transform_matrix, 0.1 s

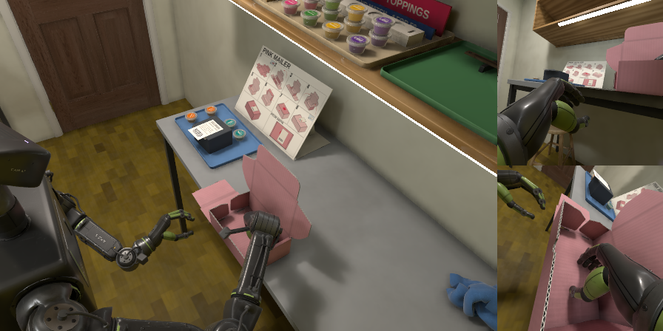R 550 -34 818, 4 -1 -100, 32 95 1, 51, tips 14 15 124, 21 80 125, 4 81 125, -12 81 121, -27 83 109. L 418 157 753, 92 -21 -33, -38 -61 -70, 30, tips 15 -24 124, 21 -69 125, 4 -69 125, -13 -70 122, -27 -72 109. Base. Camera 188 -631 1775, 37 63 -68, 87 -50 0
right matrix: -0.947 0.320 0.036 0.550 0.321 0.947 -0.005 -0.034 -0.036 0.007 -0.999 0.818; gripper: 0.051; thumb: 0.014 0.015 0.124; index: 0.021 0.080 0.125; middle: 0.004 0.081 0.125; ring: -0.012 0.081 0.121; little: -0.027 0.083 0.109
left matrix: 0.052 -0.383 0.922 0.418 -0.766 -0.608 -0.209 0.157 0.640 -0.696 -0.325 0.753; gripper: 0.030; thumb: 0.015 -0.024 0.124; index: 0.021 -0.069 0.125; middle: 0.004 -0.069 0.125; ring: -0.013 -0.070 0.122; little: -0.027 -0.072 0.109
base: 0.000 0.000 0.000

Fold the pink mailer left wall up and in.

right matrix: -0.945 0.326 0.028 0.548 0.325 0.945 -0.019 -0.037 -0.033 -0.009 -0.999 0.805; gripper: 0.055; thumb: 0.020 0.011 0.125; index: 0.020 0.082 0.126; ring: -0.012 0.081 0.122; little: -0.028 0.082 0.109
left matrix: 0.055 -0.387 0.920 0.418 -0.768 -0.606 -0.209 0.157 0.639 -0.695 -0.330 0.752; middle: 0.004 -0.069 0.126
